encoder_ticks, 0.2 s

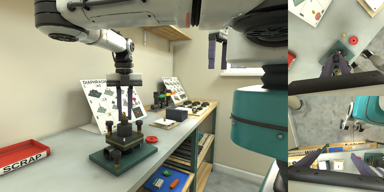R joints 132 65 -97 121 -58 107 -121, 322 -280 1150, 0 0 -100, 0 100 0, 128. L joints 92 31 -93 91 92 -88 -152, 494 132 953, 0 0 -100, -53 -85 0, 24. Torso joints 388. Base. Camera 11 480 1113, 73 -67 -13, -68 -73 0
3546,2791,946,3420,1383,3269,673,128,3097,2397,987,3081,3093,1049,322,24,388,0,0,2048

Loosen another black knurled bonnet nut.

3547,2790,947,3418,1384,3270,673,128,3108,2397,974,3081,3102,1056,606,16,387,0,0,2048
